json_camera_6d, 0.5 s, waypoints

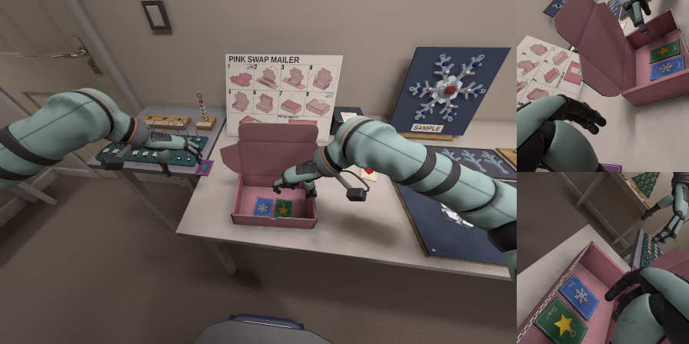R 87 58 437, 3 65 76, -98 -14 16, 40, tips 13 3 97, 13 75 98, 5 36 62. L -193 -14 449, 3 65 76, -84 43 -33, 68, tips 12 1 105, 18 -79 105, 3 -79 105. Base. Camera 465, -3 -65 -76
{"right": {"position": [0.087, 0.058, 0.437], "rotation": [-0.209, 0.750, -0.627, -0.977, -0.142, 0.157], "gripper": 0.040, "thumb": [0.013, 0.003, 0.097], "index": [0.013, 0.075, 0.098], "middle": [0.005, 0.036, 0.062]}, "left": {"position": [-0.193, -0.014, 0.449], "rotation": [0.544, 0.625, -0.560, -0.838, 0.430, -0.335], "gripper": 0.068, "thumb": [0.012, 0.001, 0.105], "index": [0.018, -0.079, 0.105], "middle": [0.003, -0.079, 0.105]}, "base": [0.000, 0.000, 0.000]}

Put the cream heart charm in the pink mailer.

{"right": {"position": [0.171, 0.034, 0.405], "rotation": [-0.217, 0.746, -0.630, -0.976, -0.148, 0.162], "gripper": 0.040, "thumb": [0.013, 0.003, 0.097], "index": [0.013, 0.076, 0.098], "middle": [0.005, 0.036, 0.062]}, "left": {"position": [-0.192, -0.014, 0.449], "rotation": [0.544, 0.626, -0.558, -0.838, 0.429, -0.336], "gripper": 0.067, "thumb": [0.013, 0.000, 0.104], "index": [0.017, -0.079, 0.106], "middle": [0.003, -0.079, 0.105]}, "base": [0.000, 0.000, 0.000]}
